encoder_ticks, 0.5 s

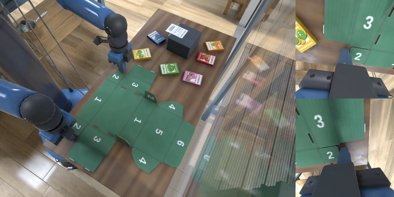R joints -8 -10 99 0 -89 8, 367 -176 17, 0 0 -100, 0 -100 0, 0. L joints -9 -10 99 0 -89 9, 369 170 17, 1 -1 -100, 0 -100 1, 0. Torso joints 832. Base. Camera 692 -229 668, -21 43 -88, 88 48 3
1959,1934,3174,2047,1038,2140,0,1950,1937,3172,2053,1038,2145,0,832,0,0,2048

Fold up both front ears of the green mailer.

1941,1937,3158,2045,1050,2158,0,1932,1940,3158,2051,1049,2163,0,832,0,0,2048
